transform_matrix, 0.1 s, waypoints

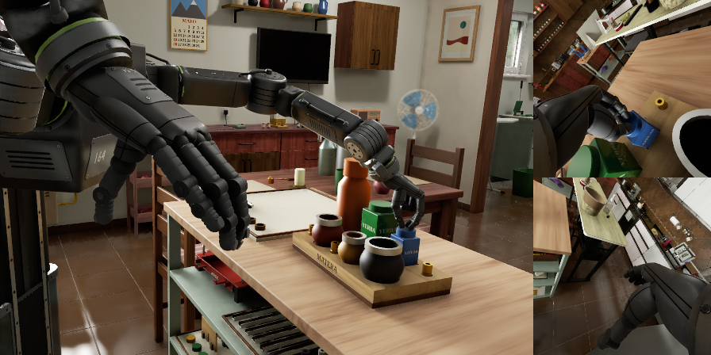R 350 -425 314, 2 1 -100, 98 -18 2, 81, tips 13 -17 100, 18 95 101, 3 95 102, -10 96 99, -24 93 82. L 652 237 126, 1 0 -100, -98 -21 -1, 3, tips 12 -32 103, 20 -49 105, 5 -46 103, -8 -34 54, -18 -33 49. Base. Camera 458 -749 426, -11 97 -21, 99 12 4
right matrix: 0.180 0.983 0.022 0.350 0.984 -0.180 0.012 -0.425 0.015 0.019 -1.000 0.314; gripper: 0.081; thumb: 0.013 -0.017 0.100; index: 0.018 0.095 0.101; middle: 0.003 0.095 0.102; ring: -0.010 0.096 0.099; little: -0.024 0.093 0.082
left matrix: 0.206 -0.979 0.011 0.652 -0.979 -0.206 -0.004 0.237 0.006 -0.010 -1.000 0.126; gripper: 0.003; thumb: 0.012 -0.032 0.103; index: 0.020 -0.049 0.105; middle: 0.005 -0.046 0.103; ring: -0.008 -0.034 0.054; little: -0.018 -0.033 0.049
base: 0.000 0.000 0.000

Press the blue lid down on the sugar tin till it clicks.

right matrix: 0.180 0.984 0.018 0.354 0.984 -0.180 0.010 -0.424 0.013 0.016 -1.000 0.313; gripper: 0.080; thumb: 0.013 -0.017 0.099; index: 0.018 0.095 0.100; middle: 0.003 0.096 0.102; ring: -0.010 0.095 0.099
left matrix: 0.214 -0.977 0.003 0.654 -0.977 -0.214 0.002 0.238 -0.001 -0.003 -1.000 0.124; gripper: 0.000; thumb: 0.013 -0.031 0.102; index: 0.020 -0.052 0.104; middle: 0.005 -0.052 0.104; little: -0.017 -0.033 0.049
base: 0.000 0.001 0.000
